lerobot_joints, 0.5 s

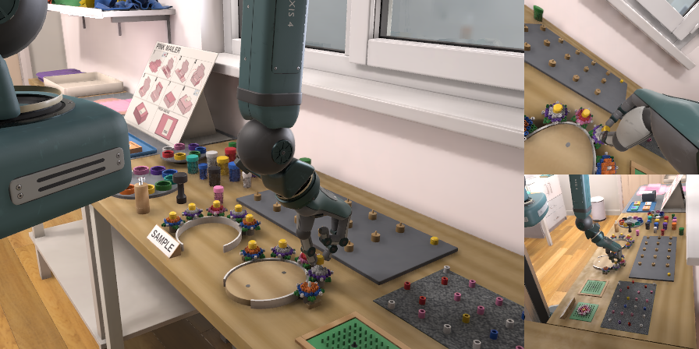R joints 20 55 130 -42 10, 463 -128 803, 5 10 -99, 88 -48 0, 3, tips 15 34 124, 16 60 125, 6 44 69. Torso joints 717. Camera -199 -489 1207, 77 55 -34, 58 -82 -1
{"j1.pos": 20.4, "j2.pos": 54.9, "j3.pos": 130.1, "j4.pos": -42.2, "j5.pos": 10.4, "grip.pos": 3, "thumb_x.pos": 15.3, "thumb_y.pos": 33.8, "thumb_z.pos": 123.9, "index_x.pos": 15.7, "index_y.pos": 59.5, "index_z.pos": 125.0, "middle_x.pos": 6.2, "middle_y.pos": 43.6, "middle_z.pos": 69.0, "t1.pos": 717.1}

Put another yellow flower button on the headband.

{"j1.pos": 20.4, "j2.pos": 56.5, "j3.pos": 129.2, "j4.pos": -43.0, "j5.pos": 10.4, "grip.pos": 0, "thumb_x.pos": 15.5, "thumb_y.pos": 36.2, "thumb_z.pos": 123.1, "index_x.pos": 15.7, "index_y.pos": 58.5, "index_z.pos": 125.0, "middle_x.pos": 6.1, "middle_y.pos": 43.4, "middle_z.pos": 69.0, "t1.pos": 717.1}
